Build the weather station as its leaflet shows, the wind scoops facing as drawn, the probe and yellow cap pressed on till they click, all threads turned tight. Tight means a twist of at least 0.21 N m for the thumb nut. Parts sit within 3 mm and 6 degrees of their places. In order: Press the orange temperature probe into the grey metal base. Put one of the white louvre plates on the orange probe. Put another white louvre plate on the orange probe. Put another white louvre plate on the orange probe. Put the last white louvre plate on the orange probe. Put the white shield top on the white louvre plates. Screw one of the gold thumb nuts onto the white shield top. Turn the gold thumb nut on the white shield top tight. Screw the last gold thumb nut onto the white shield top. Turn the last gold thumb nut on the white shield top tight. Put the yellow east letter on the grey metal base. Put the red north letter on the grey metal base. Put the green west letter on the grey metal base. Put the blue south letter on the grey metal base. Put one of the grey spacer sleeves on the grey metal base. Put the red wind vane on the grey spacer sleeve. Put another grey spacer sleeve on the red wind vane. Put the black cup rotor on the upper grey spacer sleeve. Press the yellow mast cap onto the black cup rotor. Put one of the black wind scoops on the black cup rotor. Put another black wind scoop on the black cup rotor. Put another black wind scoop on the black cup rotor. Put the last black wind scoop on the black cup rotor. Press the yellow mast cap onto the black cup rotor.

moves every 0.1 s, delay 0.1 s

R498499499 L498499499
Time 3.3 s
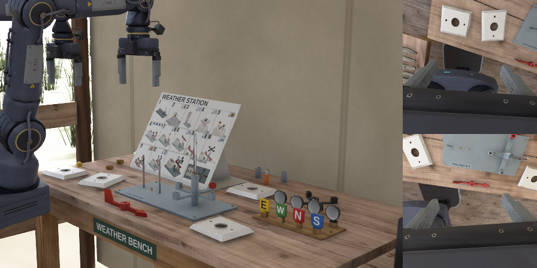C511 R456546671500600500583500445110e397494620 L391552728500600500583500445110e313494718

R498496499 L498497500
R499490500e500491500 L498491500e500491500
R499482500e500482500 L499482500e500482500
R498476500e500477500 L499475499e500477500
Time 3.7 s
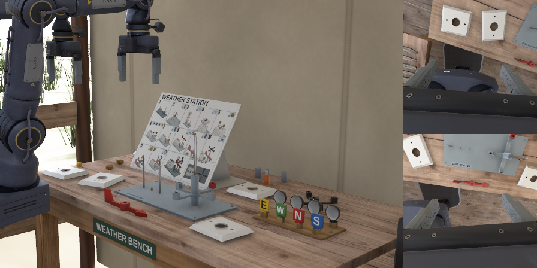C511 R457544671500600500583500445110e397493620 L390550728500600500583500445110e313493718

R498473499e500478500 L498473499e500478500
R498473500e500478500 L498474500e500478500
R499475500e500478500 L499476500e500478500
R499478500e500478500 L499478500e500478500
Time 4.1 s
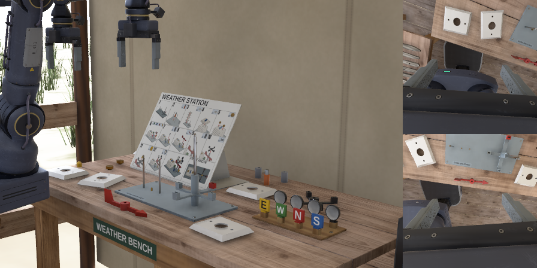C511 R456533671500600500583500445110e397483620 L390539728500600500583500445110e313483718

R499478499e500478500 L498478499e500478500
R498481499e499479499 L498481499e500478500
R498487499e499482499 L498487499e500482500
hold
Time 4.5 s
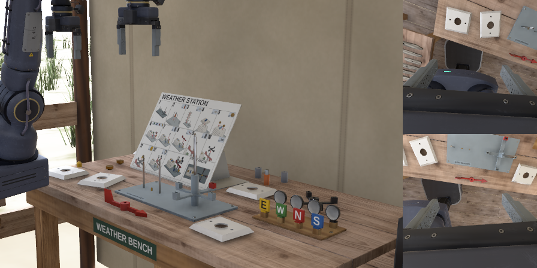C511 R457525671500600500583500445110e397474620 L390531728500600500583500445110e313474718

hold
hold
hold
hold
R498499500500500500460 L492502505
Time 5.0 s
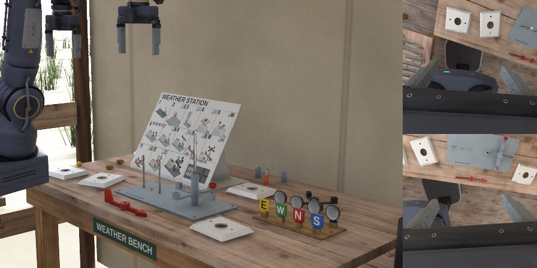C511 R457525671500600500583500445110e397472620 L391531728500600500583500445110e313472718

R498499500500500500460 L484505511500499500500
R498498500500500500460 L470510522500497500500
L459514531500496499500
L450517537500496499500
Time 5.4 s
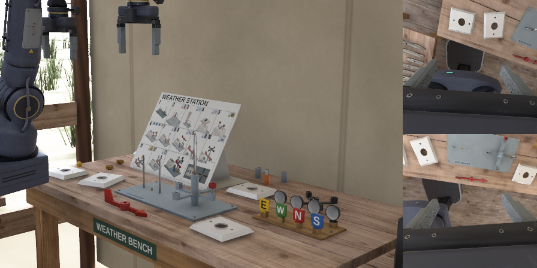C511 R457524671499600500583500445110e397472620 L385533732500600500584500446110e307471719

R498499499500500499460 L447518539500496500500
R499500499500500499460 L447519540500495501500
R499500499500500500465 L446519541500495500500
L447518540500496500500
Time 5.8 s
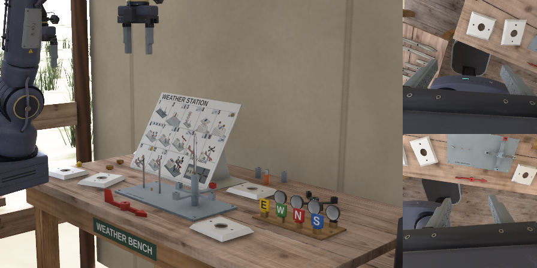C511 R456524671500600500583500445057e397472620 L364541749500600500588500452110e291470720

L447519539501496500500
L446520540501495501500
L447519540500495500500
L450518539500495500500
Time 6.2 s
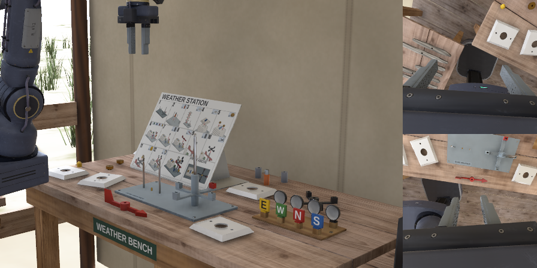C511 R456524671500600500583500445037e397472620 L342549765500600500590500457110e281471719

L454516535501496500500
L465512526501497501500
R499499499 L477507517
L490503507
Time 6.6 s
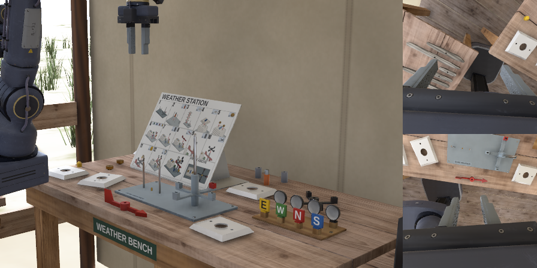C511 R456524671500600500583500445037e397472620 L324556780501600500593499463110e279472720

hold
hold
R499499499
hold
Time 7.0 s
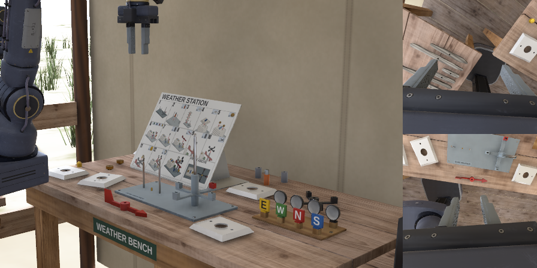C511 R456524671500600500583500445037e397472620 L321557782500600500593500463110e279472721

hold
L499499499
R498499498 L499499498
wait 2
R499499499 L499499499
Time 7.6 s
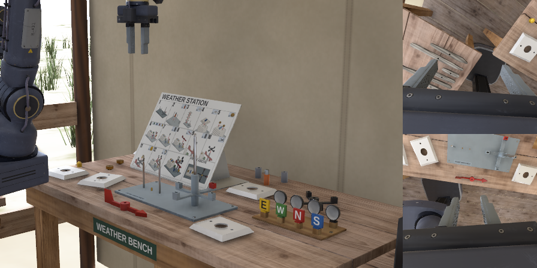C511 R456524671500600500583500445037e397472620 L321557781500600500593500463110e279472721

hold
B501498497
B506490486
B512479471
B518468456
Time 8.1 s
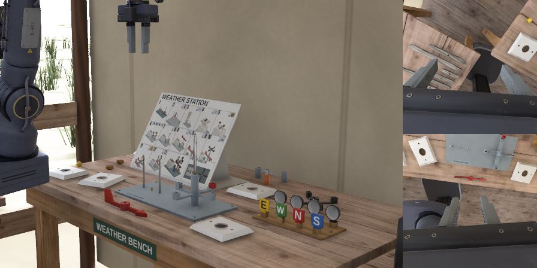C511 R458524668500600500582500443037e398472619 L326557781500600500592500461110e281472721

B522459443
B525452434
B526447427
B527445425
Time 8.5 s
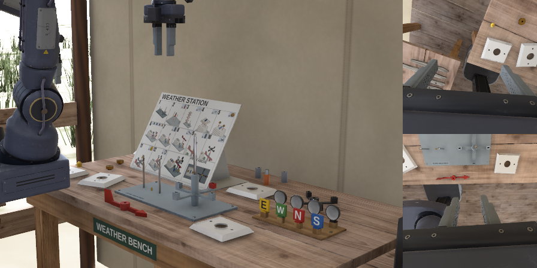C511 R479524643500600500571500430037e409472607 L368557777500600500584500446110e310472725

B528444423
B526449430
B524454436
B520462447
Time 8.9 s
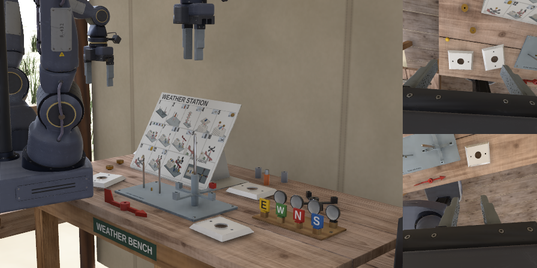C511 R498524608499600500555500416037e421472587 L417557762500600500571500429110e349472724

B515472461
B509483477
hold
hold
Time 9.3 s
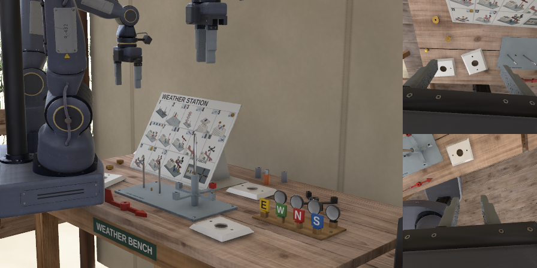C511 R503524589500600500546501411037e426472575 L439557751500600500563501423110e371472719

hold
hold
hold
hold
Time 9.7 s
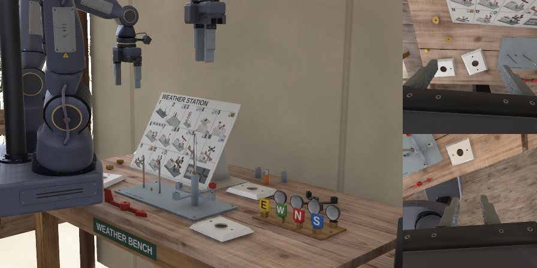C511 R503524590500600500546500411037e426472574 L438557752500600500563500423110e372472719

hold
hold
R501504506500499499500
R505511514501497498500
R511521528502495497500
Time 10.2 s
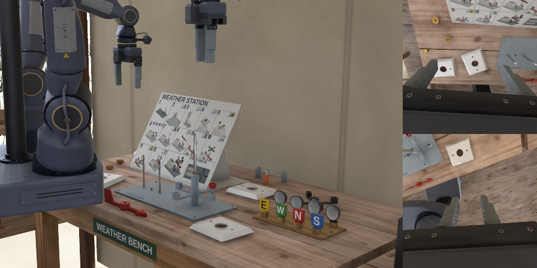C511 R503525591500600500547500412037e427472574 L438557752500600500563500423110e372472719

R516529540503493495500
R520535548504491494500
R520537551504490494500
R520538552505490494500
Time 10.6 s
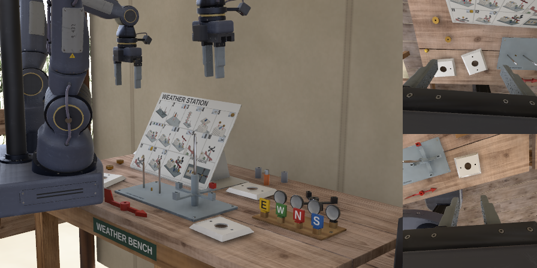C511 R510536606506600504555500417037e433472576 L438557752500600500563500423110e372472719

R521539553505490494500
R521538553505490494500
R521538554505490494500
R521538553506490494500
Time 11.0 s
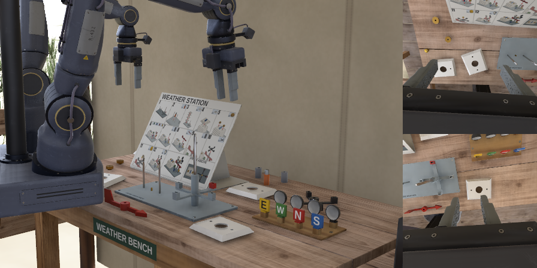C511 R519552628512599511567500425037e448474580 L438557752500600500563500423110e372472719

R521539554506490494500
R521538553506490494500
R521538554506490494500
R521539555507490495500
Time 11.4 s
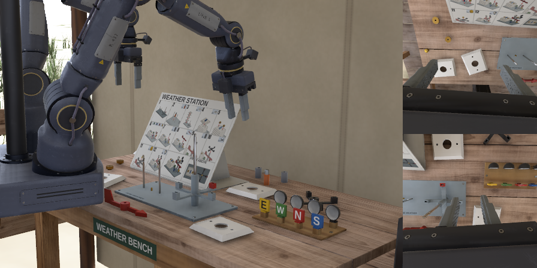C511 R527568650517596521576500435037e464480589 L438557752500600500563500423110e372472719

R521538554507490495500
R521538553507490495500
R521538553507490495500
R521538554507490496500
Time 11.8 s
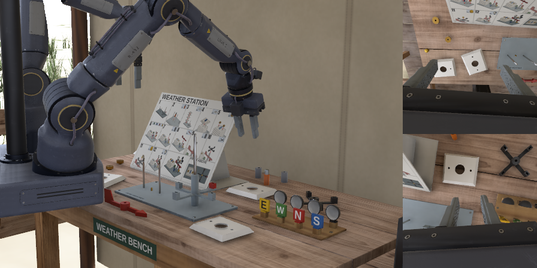C511 R536585672519593532585501447037e480491602 L438557752500600500563500423110e372472719

R521537554507490496500
R520538554507490496500
R520539554507490496500
R519537550507491496500
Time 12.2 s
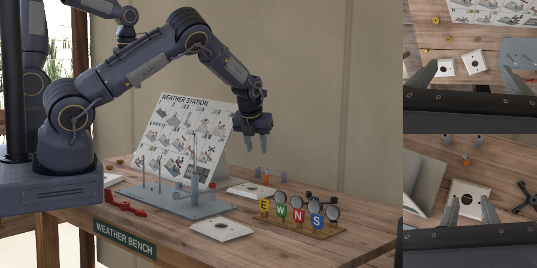C511 R544601695518588543592501460037e493510615 L438557752500600500563500423110e371472719

R518534544506493497500
R513527532504495498500
R507518518
R503509507
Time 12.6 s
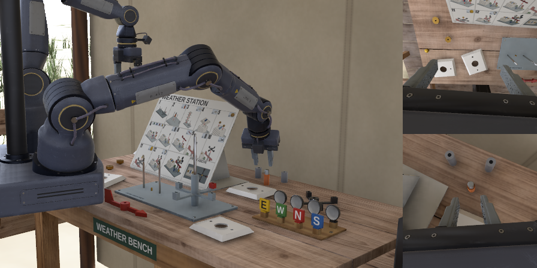C511 R551615713516584551595501470037e499531626 L438557752500600500563500423110e371472719

hold
R501499499
hold
R500500500
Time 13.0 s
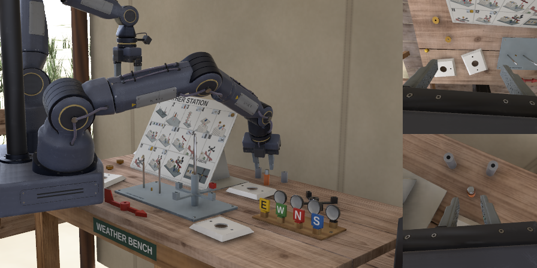C511 R552618715516584552596500470037e499535628 L438557752500600500563500423110e371472719

R501506502
R503512505
R504520509
R505523512
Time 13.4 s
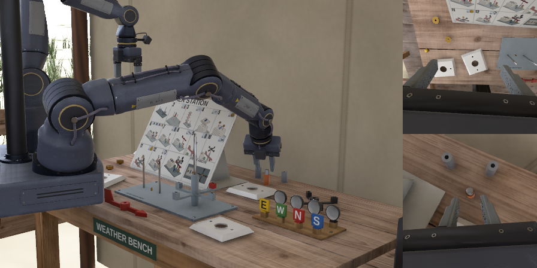C511 R553620716516584552596500470037e500538630 L438557752500600500563500423110e371472719

R503521511
R502514508
R501506503
hold
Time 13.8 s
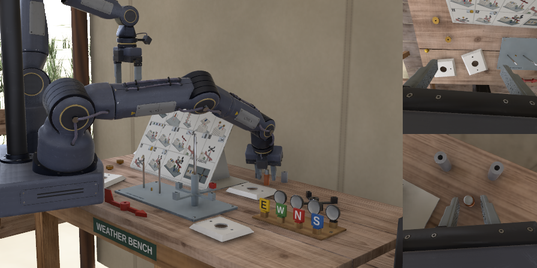C511 R554628721516584552596500470037e498548635 L438557752500600500563500423110e371472719

R500499499
hold
R499499499500500499464
hold
hold
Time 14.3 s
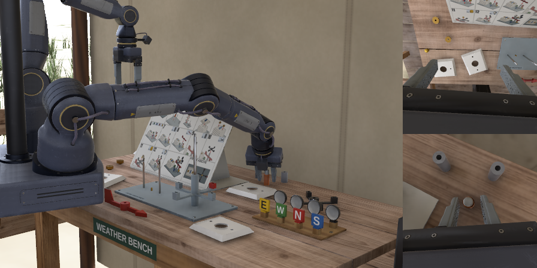C511 R555629721516584552596500470037e498548636 L438557752500600500563500423110e371472719

hold
hold
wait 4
R500499499
hold
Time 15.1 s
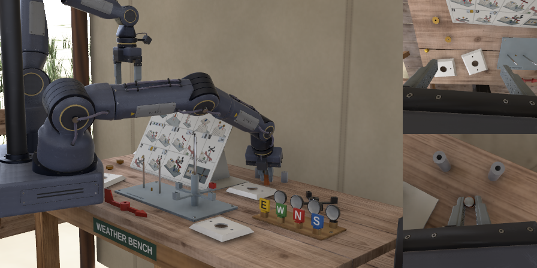C511 R555629721517584552596499470017e498548636 L438557752500600500563500423110e371472719

R500499499
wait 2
R499491499
R497483496500498500500
R484477486500488500500
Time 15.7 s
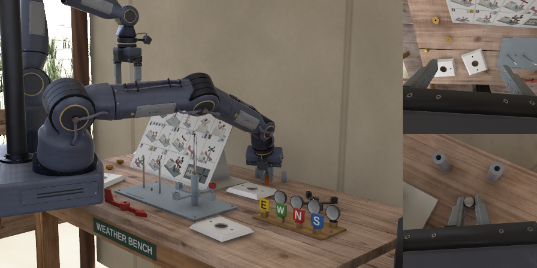C511 R555628721517584552596499470017e498548636 L438557752500600500563500423110e371472719

R469477474500477501500
R456480464500466501500e513484449
R447486459500460501500
R441492458501456500500
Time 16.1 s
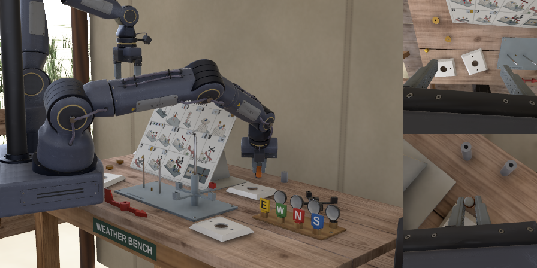C511 R547621714505584554600499491017e502538622 L438557752500600500563500423110e371472719

R438494461501455501500
R434495466500454501500
R431495473500454501500
R430495486500456501500
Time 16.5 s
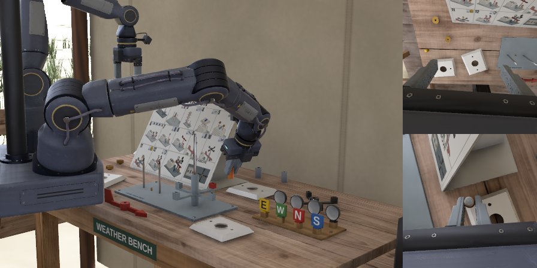C511 R520617697469584545582499557017e504536606 L438557752500600500563500423110e371472719

R431495499500458501500
R432495509500460501500
R434495512500462501500
R437498508500460500500e493507543
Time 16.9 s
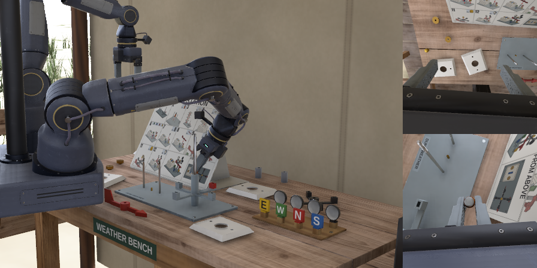C511 R492615694449584520535500594017e503536613 L438557752500600500563500423110e372472719

R443503502500457499500
R450509497500456499500
R459514494500461499500
R474517494500474499500
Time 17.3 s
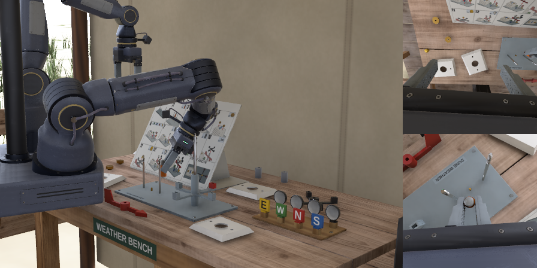C511 R468617696447584487477500597017e499538631 L438557752500600500563500423110e372472719

R487517497500487500500
R497511499
hold
hold
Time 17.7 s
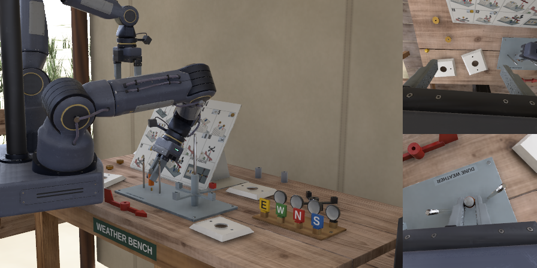C511 R461623695452584474453500588017e496542639 L438557752500600500563500423110e372472719

hold
R499503498
R500508498
R500510498
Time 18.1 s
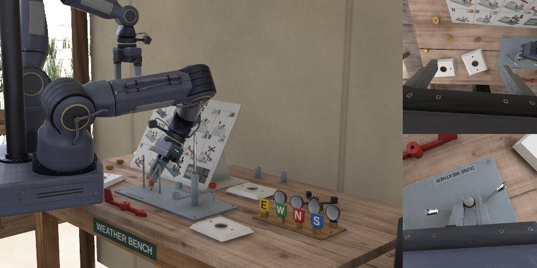C511 R461624695452584475453500589017e496542638 L438557752500600500563500423110e372472719

R500509499
R499507498
hold
hold
R499508498
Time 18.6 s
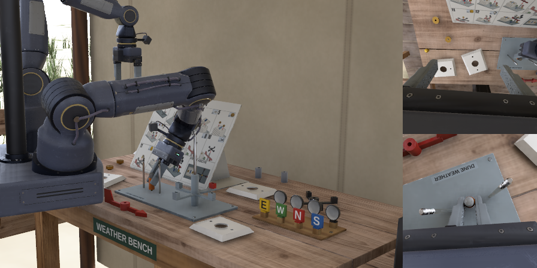C511 R461626695452584475454500589017e496544639 L438557752500600500563500423110e372472719

R499511498
R499513498
R499515498
hold
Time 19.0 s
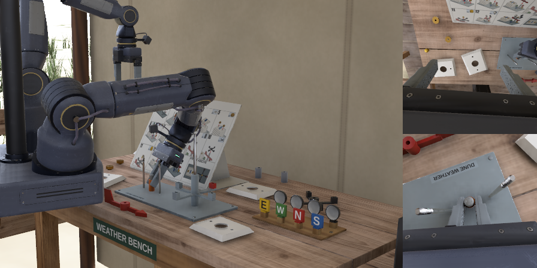C511 R461627695451583474454500589017e496545639 L438557752500600500563500423110e372472719

hold
hold
R499508498
R499505498
R499501498
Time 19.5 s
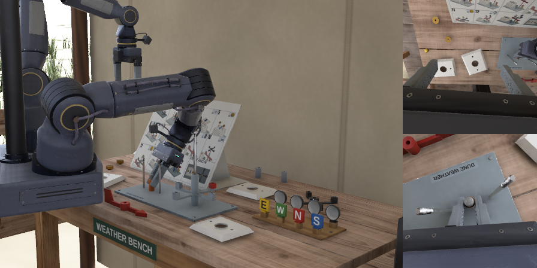C511 R461627695451583474453500589017e496545639 L438557752500600500563500423110e372472719

R499498498
R499497498
hold
hold
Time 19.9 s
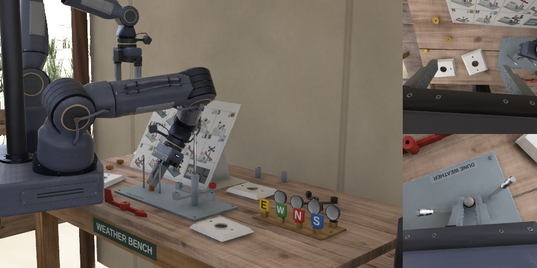C511 R461627695452584475454500589017e496544639 L438557752500600500563500423110e372472719

R499497498500500500510
hold
hold
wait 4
R500498499
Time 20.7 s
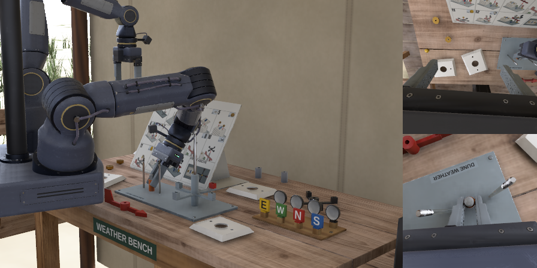C511 R461627695452584475454500589024e497544639 L438557752500600500563500423110e371472719

R501499500
R503494502
R506486503
R512474506
